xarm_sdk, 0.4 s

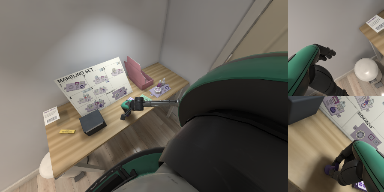R 412 -185 27, 0 0 -100, 98 19 0, 0, tips 15 36 124, 17 55 125, 6 44 67, -10 40 59, -21 40 54. L 429 447 303, 0 0 -100, -100 0 0, 96, tips 15 12 123, 21 -106 124, 4 -106 125, -13 -107 122, -28 -104 102. Base. Head -39 49. Camera 79 -49 639, 48 -42 -77, -63 -78 3
right.set_servo_cartesian([412.2, -185.1, 26.9, -179.8, 0.1, 100.8])
right.set_gripper_position(0)
right.move_thumb(15.0, 35.9, 124.1)
right.move_index(16.5, 55.3, 125.2)
right.move_middle(6.4, 43.9, 66.7)
right.move_ring(-9.7, 40.3, 59.4)
right.move_little(-21.3, 40.0, 53.9)
left.set_servo_cartesian([429.2, 446.8, 302.5, 179.9, -0.1, -90.0])
left.set_gripper_position(850)
left.move_thumb(15.0, 12.0, 123.1)
left.move_index(21.1, -105.7, 124.2)
left.move_middle(4.0, -106.2, 125.3)
left.move_ring(-12.6, -106.9, 121.5)
left.move_little(-28.2, -104.4, 102.2)
base.move(0.0, 0.0, 0.0)
head.move(-38.9, 48.6)

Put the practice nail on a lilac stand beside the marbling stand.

right.set_servo_cartesian([412.0, -195.2, 50.0, -179.8, 0.1, 100.8])
right.set_gripper_position(2)
right.move_thumb(17.0, 45.9, 121.1)
right.move_index(18.0, 45.7, 121.5)
right.move_middle(6.4, 43.9, 63.3)
right.move_ring(-9.7, 41.4, 57.1)
right.move_little(-21.4, 41.2, 51.5)
left.set_servo_cartesian([429.1, 446.8, 302.6, 179.9, -0.1, -90.0])
base.move(0.0, 0.1, 0.0)
